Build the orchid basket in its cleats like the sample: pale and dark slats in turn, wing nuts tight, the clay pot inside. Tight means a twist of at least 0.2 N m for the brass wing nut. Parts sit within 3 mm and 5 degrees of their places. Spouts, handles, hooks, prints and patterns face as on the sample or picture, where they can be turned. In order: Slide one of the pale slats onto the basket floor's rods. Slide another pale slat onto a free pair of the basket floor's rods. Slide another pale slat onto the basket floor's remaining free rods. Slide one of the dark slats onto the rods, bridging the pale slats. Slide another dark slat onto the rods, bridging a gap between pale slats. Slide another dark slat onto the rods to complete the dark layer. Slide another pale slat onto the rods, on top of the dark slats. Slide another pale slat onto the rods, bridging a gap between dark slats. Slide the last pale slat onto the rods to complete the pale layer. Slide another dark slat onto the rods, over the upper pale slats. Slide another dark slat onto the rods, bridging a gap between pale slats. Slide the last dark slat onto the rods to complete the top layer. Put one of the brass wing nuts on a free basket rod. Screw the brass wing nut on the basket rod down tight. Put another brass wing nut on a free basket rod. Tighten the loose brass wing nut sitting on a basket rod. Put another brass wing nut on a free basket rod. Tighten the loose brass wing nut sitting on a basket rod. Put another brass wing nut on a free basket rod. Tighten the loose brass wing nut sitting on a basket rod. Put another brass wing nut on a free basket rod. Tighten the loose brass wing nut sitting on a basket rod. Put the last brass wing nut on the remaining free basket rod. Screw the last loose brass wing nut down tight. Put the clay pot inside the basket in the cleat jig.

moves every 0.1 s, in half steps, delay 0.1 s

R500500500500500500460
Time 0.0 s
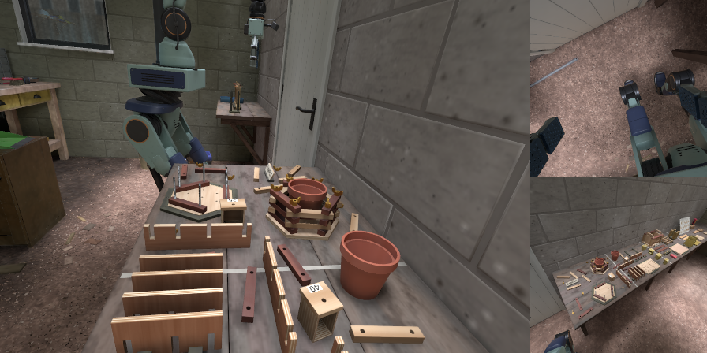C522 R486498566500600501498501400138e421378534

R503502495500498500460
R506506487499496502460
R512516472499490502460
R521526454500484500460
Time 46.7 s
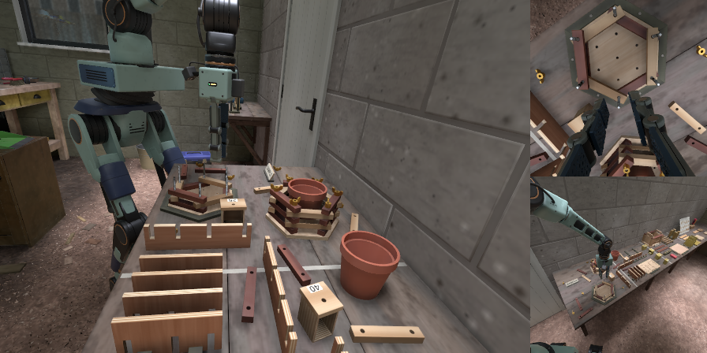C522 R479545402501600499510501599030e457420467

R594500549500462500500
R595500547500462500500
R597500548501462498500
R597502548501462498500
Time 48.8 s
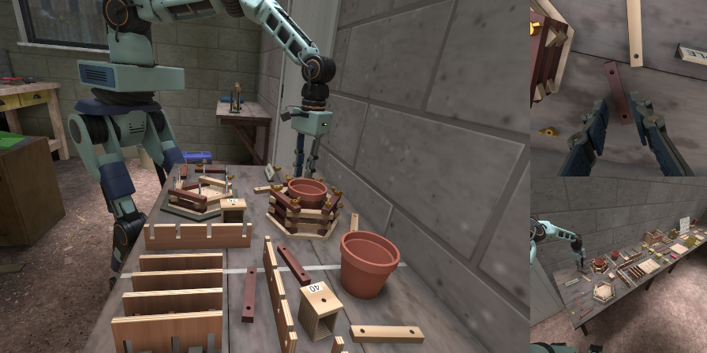C522 R534566431501600500440501580030e472450476

R500536500
R498532499
R500524500
R500514500
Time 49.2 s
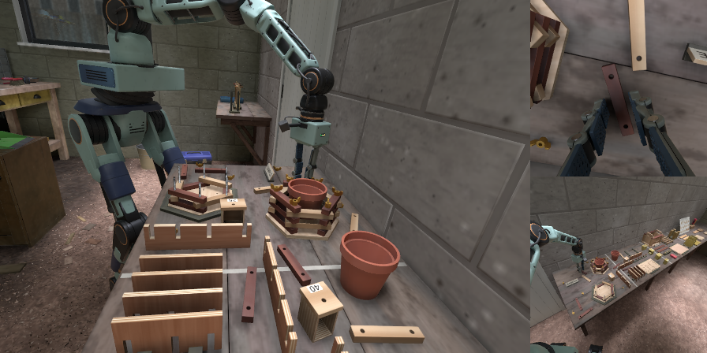C522 R533573431501600500440500580030e473455474

R500508500
hold
R500502500
hold
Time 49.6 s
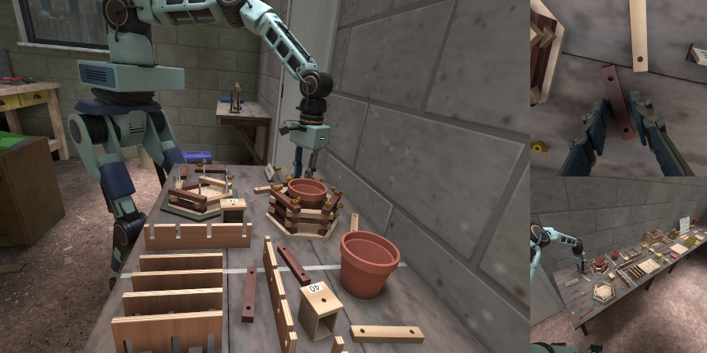C522 R534575431501600500440501580030e473457474

hold
R500500500500500500479
hold
hold
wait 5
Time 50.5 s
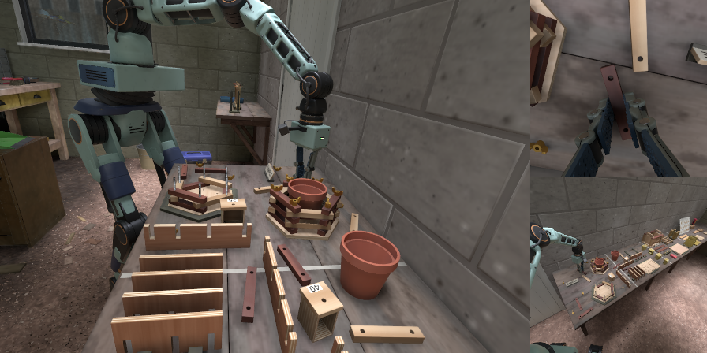C522 R534575431501600500440501580016e473457474

hold
hold
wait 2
R500490500
R500474500
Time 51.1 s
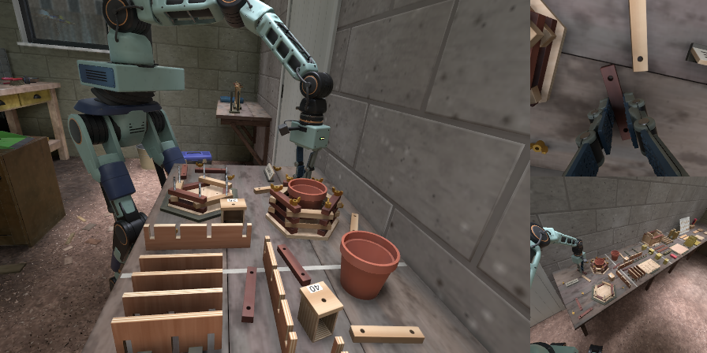C522 R533575431501600500440501580016e473457474

R500450500
R498430499e495454516
R496412500
R487402499
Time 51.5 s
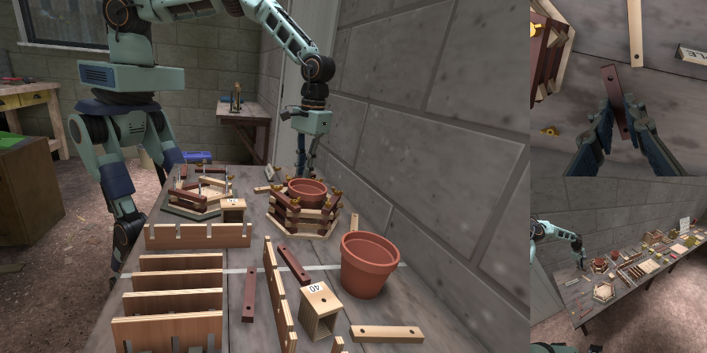C522 R533563431501600500440501580016e472450476

R458414493
R426436487
R406460484
R396476482501498503500
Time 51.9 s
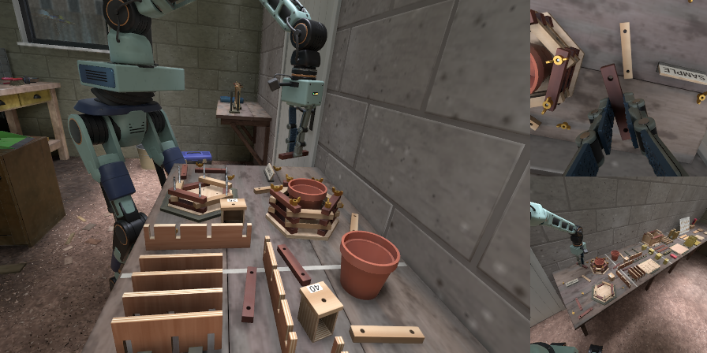C522 R522546428502600500440501580016e467432479

R394492481
R394498481501498503500
R394500481
R394500481499498502500
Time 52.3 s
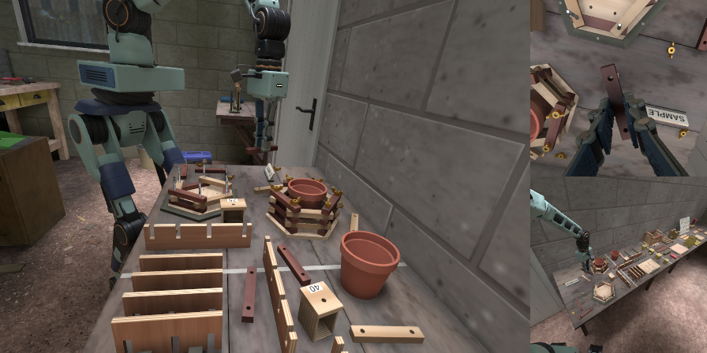C522 R499544424501600500439501579016e459418478

R396500482
R393502483499498502500
R393504483
R394506481502498501500
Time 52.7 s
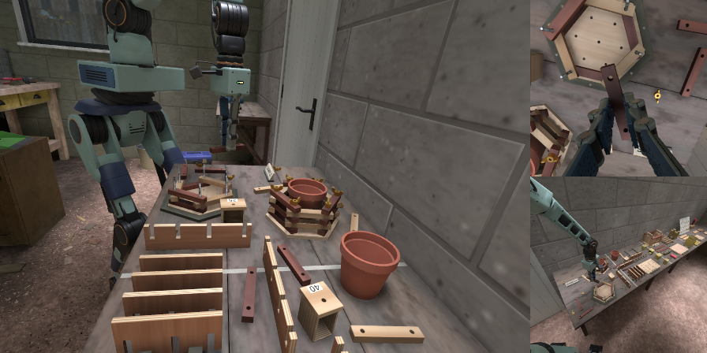C522 R476544420501600499438502579016e451409473

R409512484
R426518487
R453518492
R479516496
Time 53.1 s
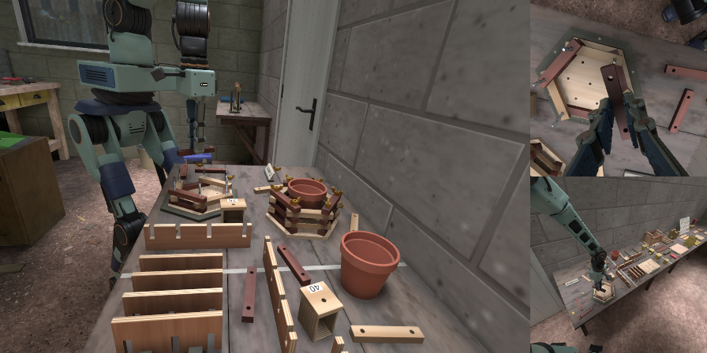C522 R457547417501600500438501578016e443405465

R492512497
hold
R500500500
R500500500
hold
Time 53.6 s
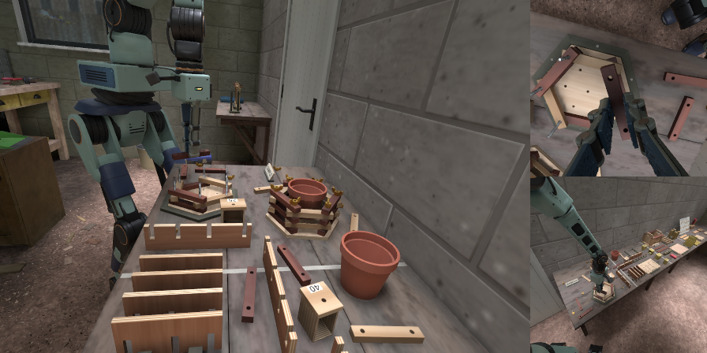C522 R455549416501600499438501578016e443405462

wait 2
R500510500
R500520500
R500522500
R500516500
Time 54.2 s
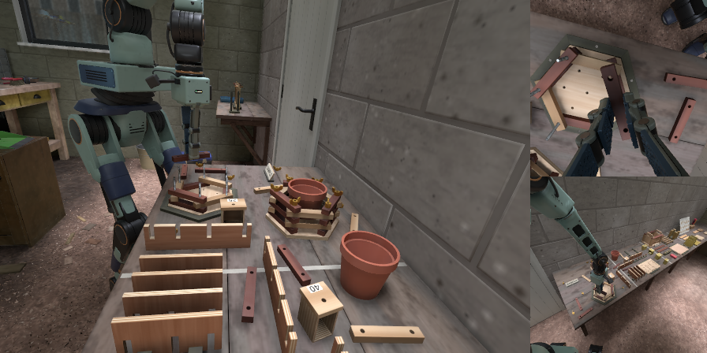C522 R455552416501600500438501578016e443407461

R500512500
R500508500
R500508500
R500506500
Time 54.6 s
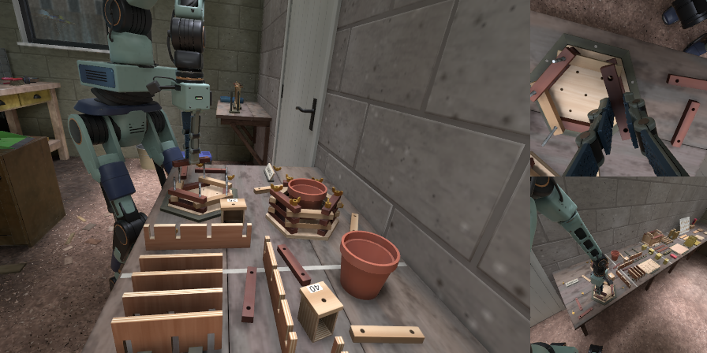C522 R455555416501600499438501578016e444409459

R500504500
hold
hold
R500512500
R500526500
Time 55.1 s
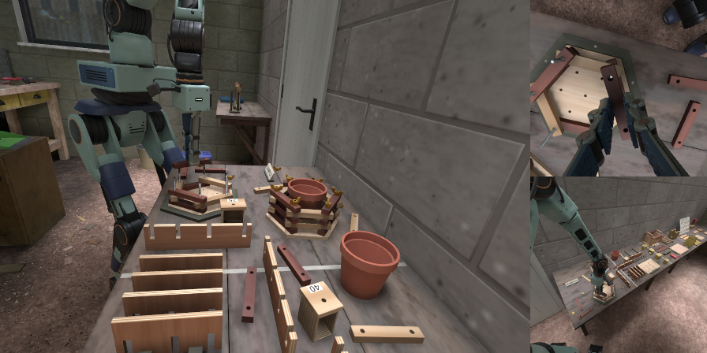C522 R455555416501600499438501578016e444409459

R500534500
R500534500
R500532500
R500526500
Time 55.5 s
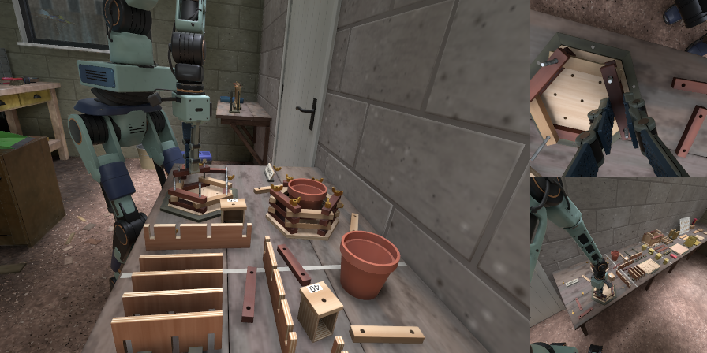C522 R455562416500600500438501578016e446413455

R500516500
R500508500
R500504500
hold
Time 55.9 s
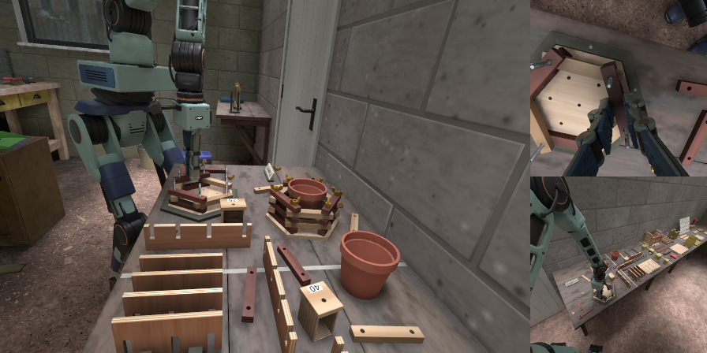C522 R455566416500600499438501578016e447416452

hold
R500500500500500500514
hold
hold
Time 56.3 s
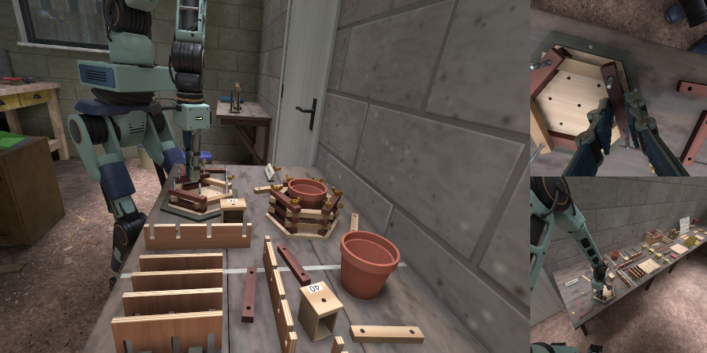C522 R455566416501600499438501578022e447416452

hold
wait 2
R500490500
R500476500
R500456500
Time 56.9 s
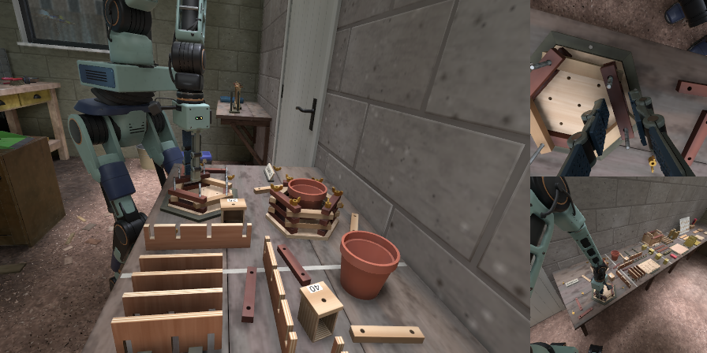C522 R455565416501600499438501578030e446415453

R500436500
R500428500e487456551
R499432502
R500450500
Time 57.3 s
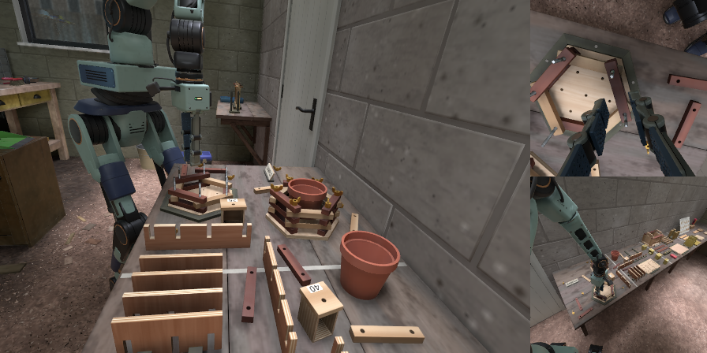C522 R455553416501600499438501578030e444408460

R500468500
R500486500
hold
hold
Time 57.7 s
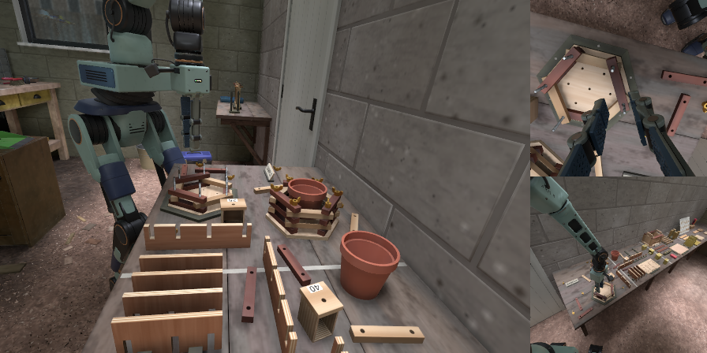C522 R455545416501600499438501578030e442403465

hold
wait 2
B501498501
B501495503
B502493504
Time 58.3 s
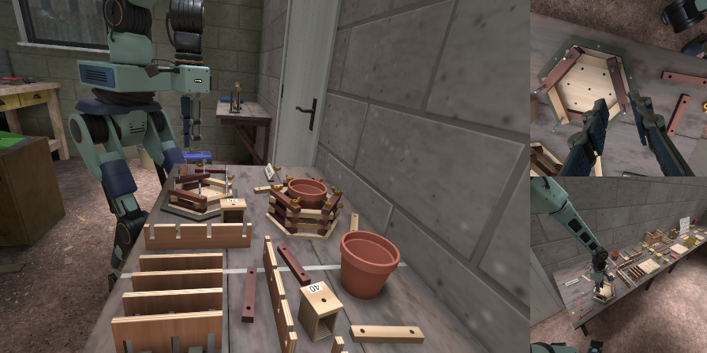C522 R455545416501600499438501578030e442403465

B503492504
B503490505
B503488506
B504486507
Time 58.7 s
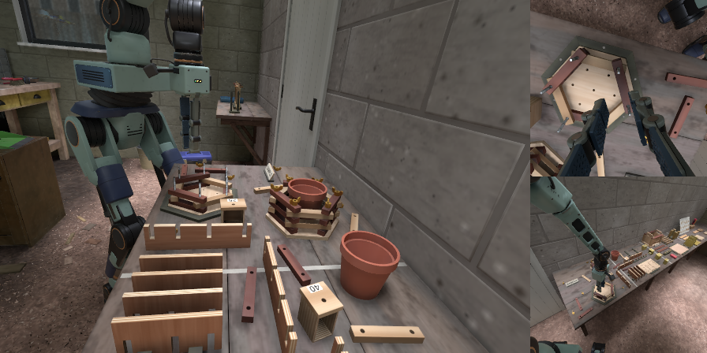C522 R456545413501600499437501577030e441403462

B505484508
B505483509
B506481510
B506479510
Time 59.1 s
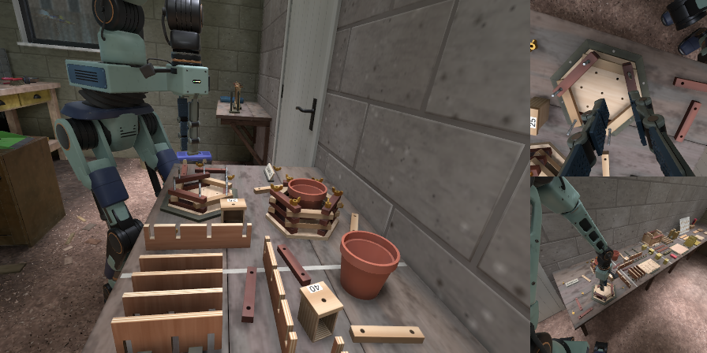C522 R456545408501600499435501576030e440403457

B507478511
B507476512
B507475513
B508473514
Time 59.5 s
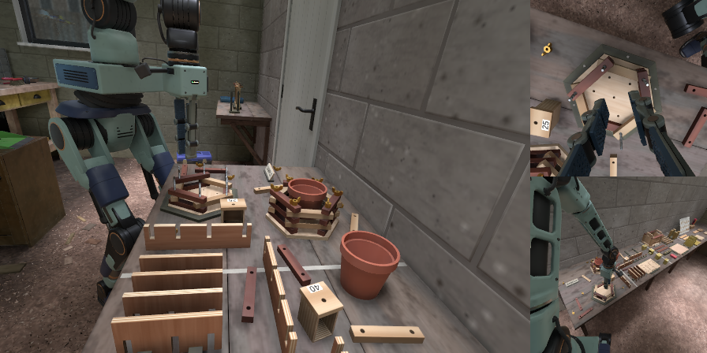C522 R456545401501600499432501574030e439403450

B509472514
B509470515
B509469516
B510468516
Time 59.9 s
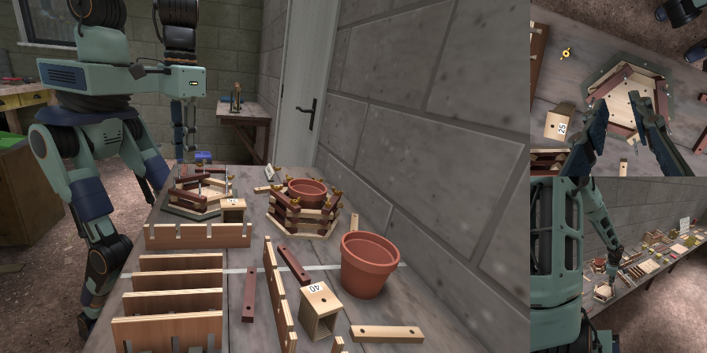C522 R457545392501600499429501571030e438403440

B510467517
B511466517
B511465518
B511464518
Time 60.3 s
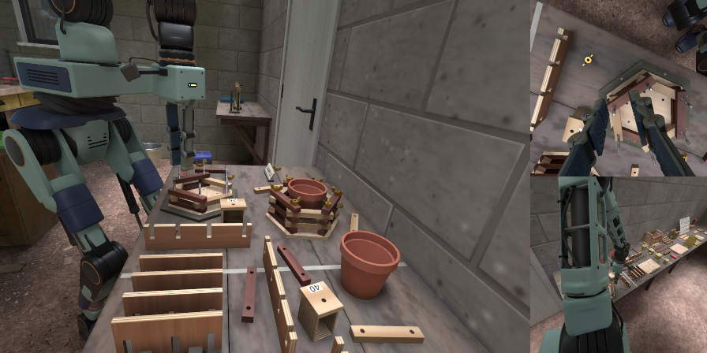C522 R459545382501600500426501567030e438403428

B511463519
B511463519
B512462519
B512461520
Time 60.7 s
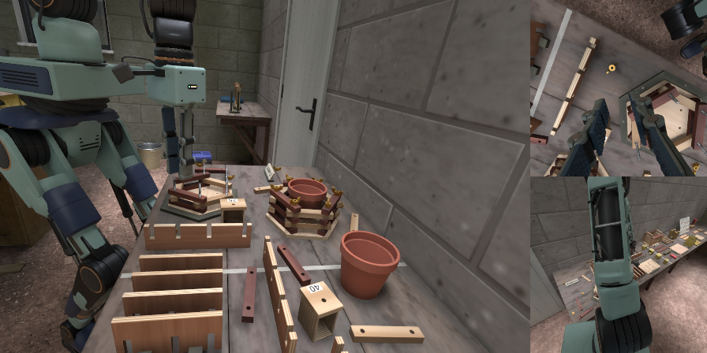C522 R462545370501600500422501563030e438403415

B512461520
B512460520
B513459521
B513459521
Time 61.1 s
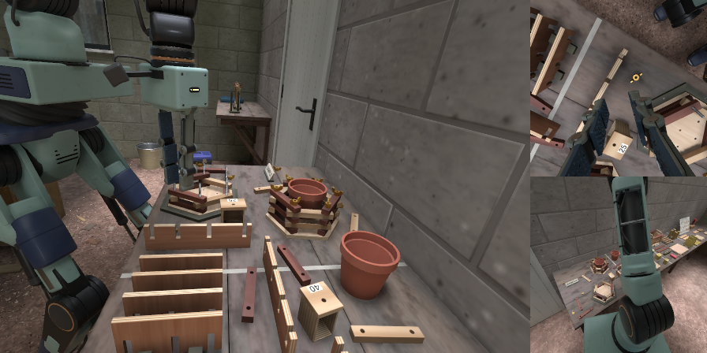C522 R465545358501600500418501558030e438403402

B513459521
B513459521
B513459521
B512460520
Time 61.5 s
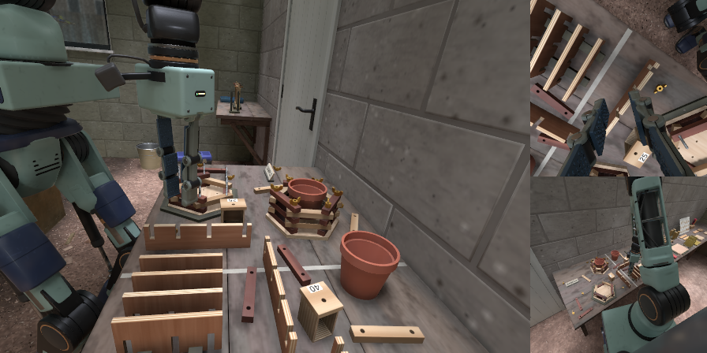C522 R470545344501600500414501552030e441403384

B512460521
B512460521
B513460520
B512461520
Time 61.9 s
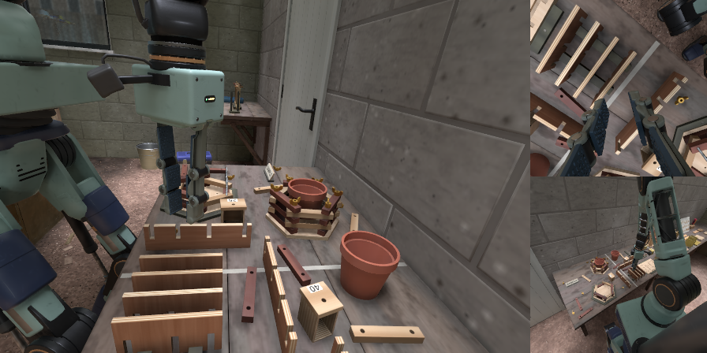C522 R475545334501600500412501547030e443403374

B512461520
B512461519
B512461519
B511463519
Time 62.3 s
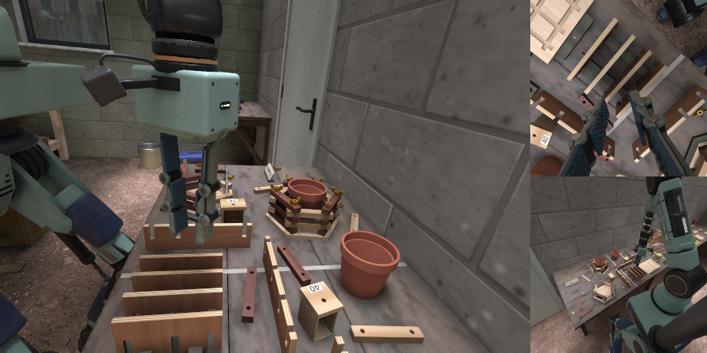C522 R480545323501600500409501542030e446403360

B511464519
B511465518
B511466517
B510467517
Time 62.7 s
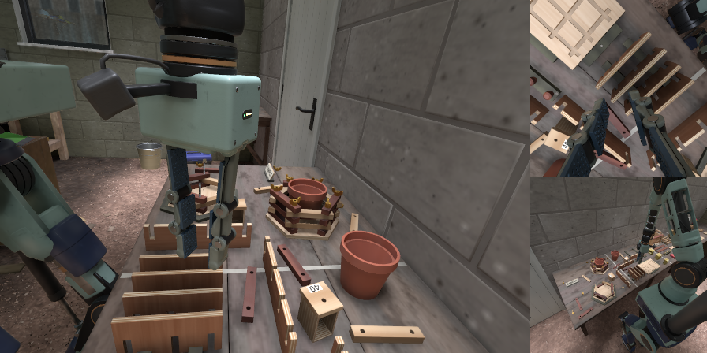C522 R486545312501600500407501536030e450403348

B510468517
B509469516
B509470515
B508471514
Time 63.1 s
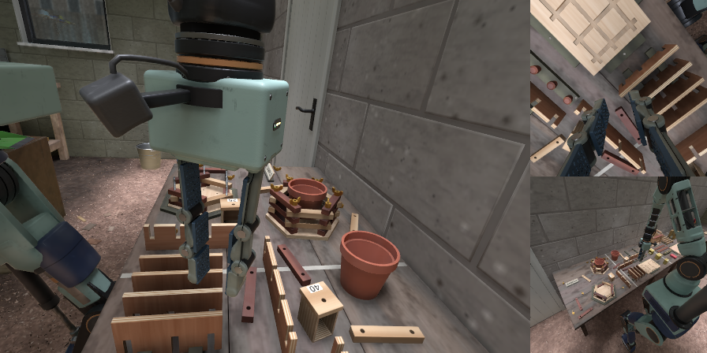C522 R493545303501600500405501531030e455403335

B508473514
B508475513
B508476512
B507478511
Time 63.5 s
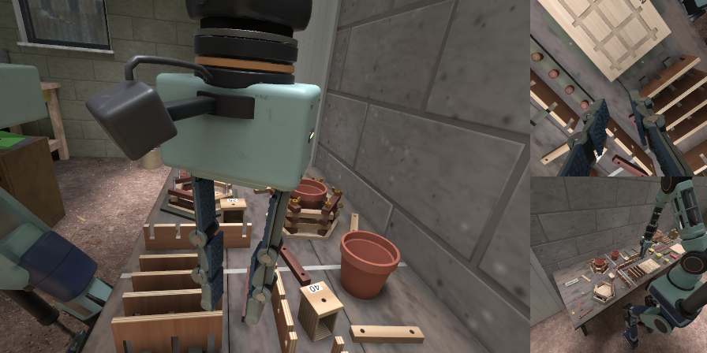C522 R497545297501600500404501528030e458403329

B506479511
B505481510
B505482509
B505484508
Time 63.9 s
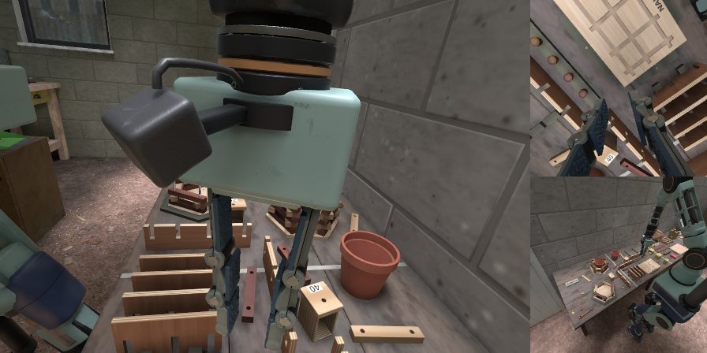C522 R501545291501600500403501524030e461403322

B504486507
B503488506
B503490505
B503491504
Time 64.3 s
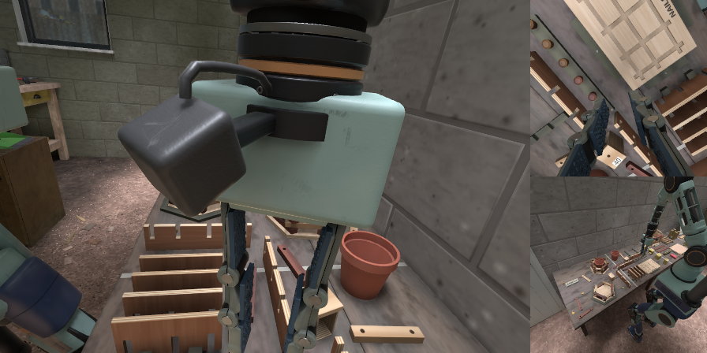C522 R504545288501600500403501522030e463403318

B502493503
B501495503
hold
B501499501
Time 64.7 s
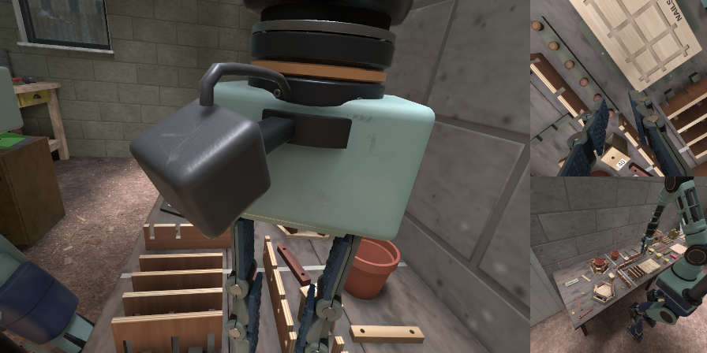C522 R506545286501600500402501521030e464403315

hold
hold
hold
R500500504500496500540
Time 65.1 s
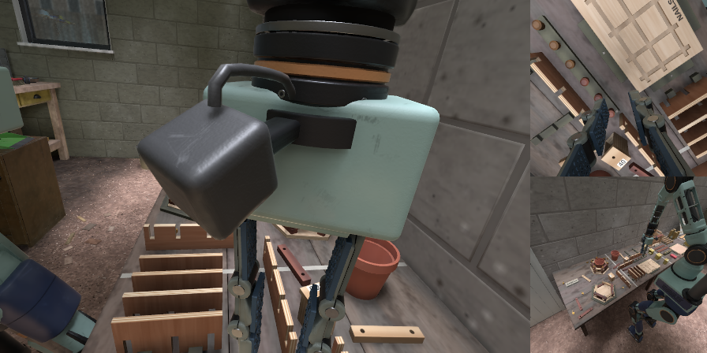C522 R506545286501600500402501521030e464403315

R498500511500488500540
R497500520500478500540
R497498528500468500540
R497500536500458500540
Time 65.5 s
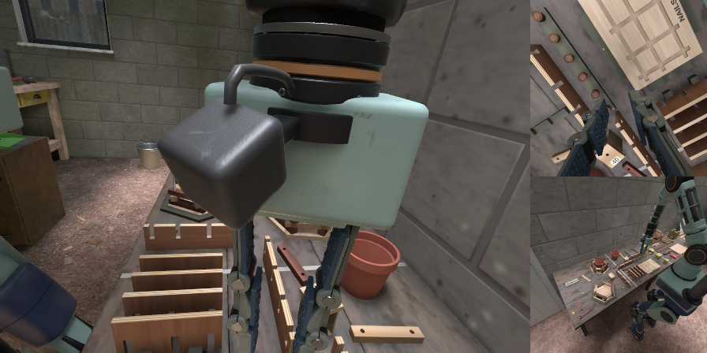C522 R506545288501600500401501512030e464403315

R495500542500452500540
R493500545500448500540
R493498545500448500540
R494500543500448500540
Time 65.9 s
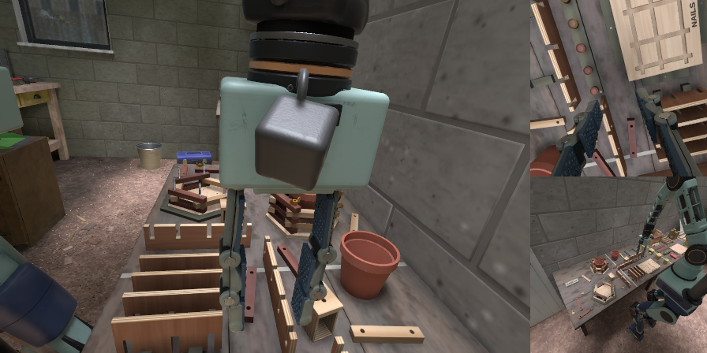C522 R504545297501600500402501478054e461401317

R494500543500448500540
R494500543500450500530
R495500546500448500500
R494502543500450500500
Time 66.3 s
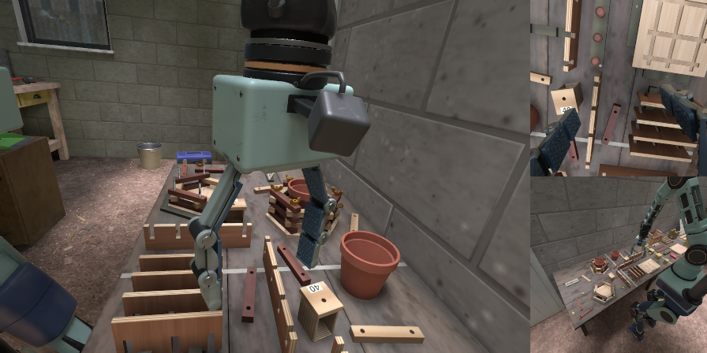C522 R503545307501600500421500439112e459399319

R494502543502448501500
R494504543502448501500
R495506542500450500500
R495510542500450500500
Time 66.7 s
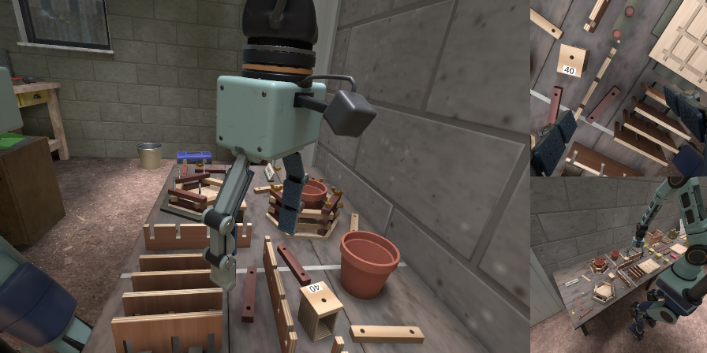C522 R502546317501600500450500413112e458399320

R495514542500448500500
R494524543502448501500
R494534543503452499500
R496550533501468498500
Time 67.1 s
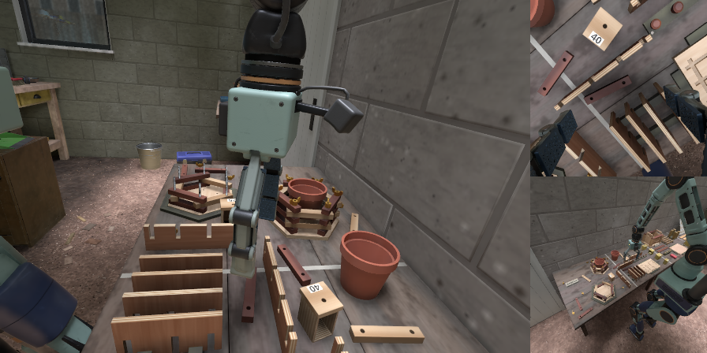C522 R501549325500600500482500402112e460401322

R496558521500484500500
R498548511
R500532504
R500514500
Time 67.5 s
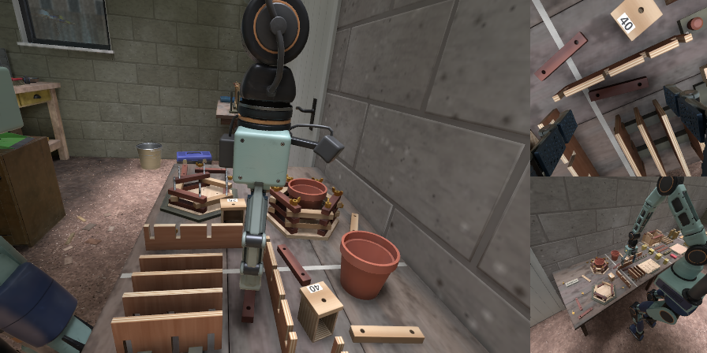C522 R500560330500600500499500400112e467409325

hold
hold
hold
R500510500
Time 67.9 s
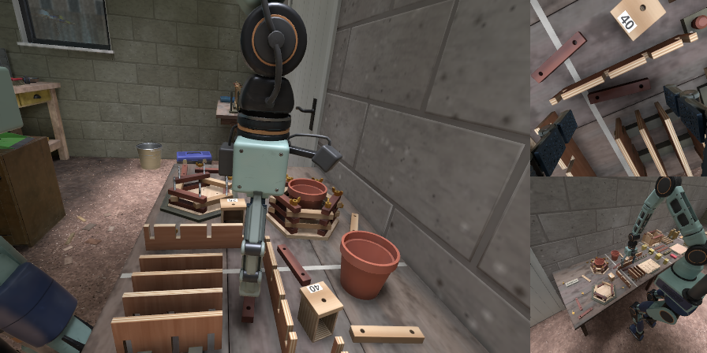C522 R500562330501600500498500400112e468410325

R498520499
R501526498
R501528498
R500530500
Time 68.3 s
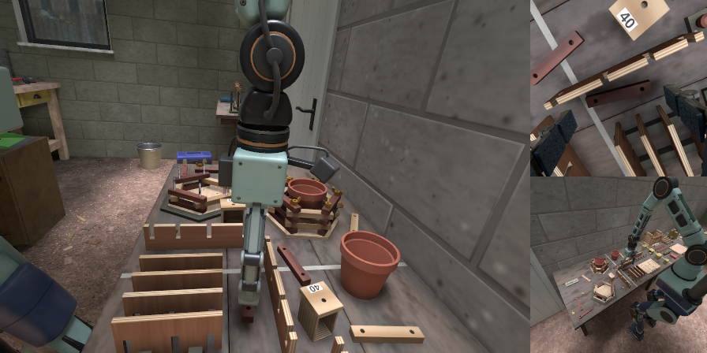C522 R500566330500600500498500400112e470412325

R500524500
R500512500
R499504502
hold
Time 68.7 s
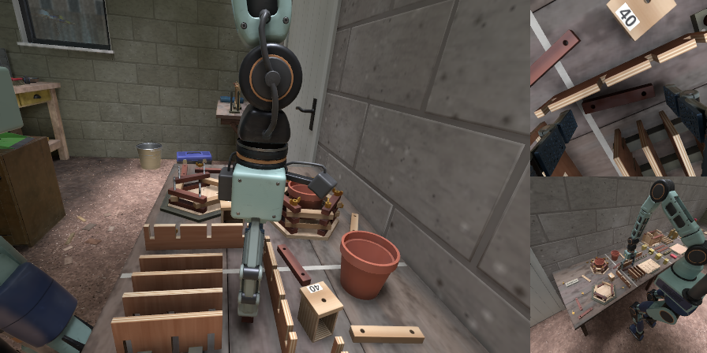C522 R500570330501600500498500400112e473416325

hold
R500512500
R500524500
R500528500
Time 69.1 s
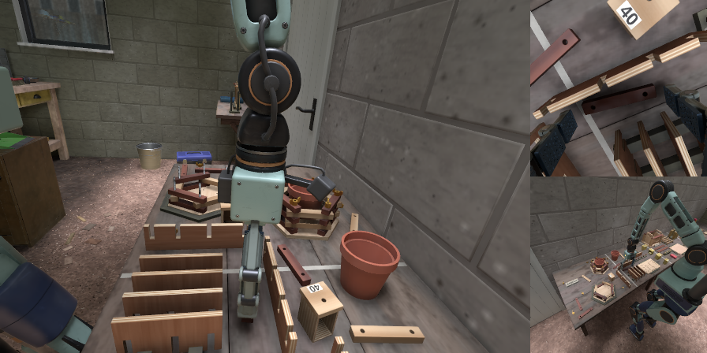C522 R500572330500600500498500400112e474417325

R500524500
R500516500
R500510500
hold
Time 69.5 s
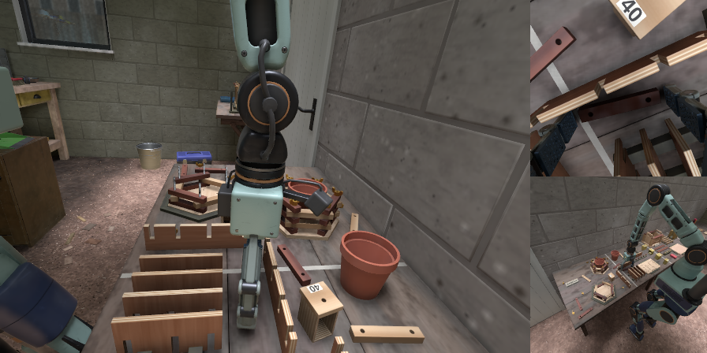C522 R500577330500600500498500400112e477422326

hold
hold
R500500500500500500478
hold
hold
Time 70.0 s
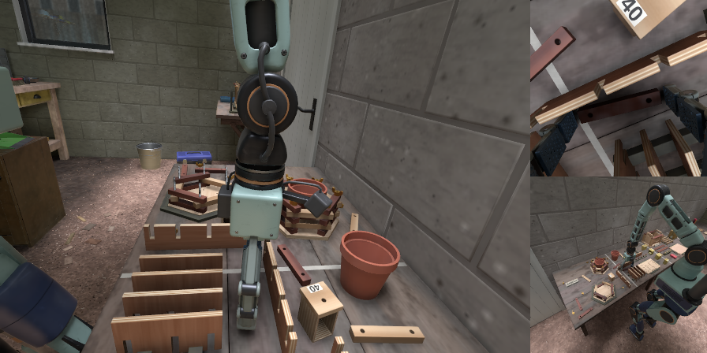C522 R500577330500600500498500400102e477422326

hold
hold
hold
hold
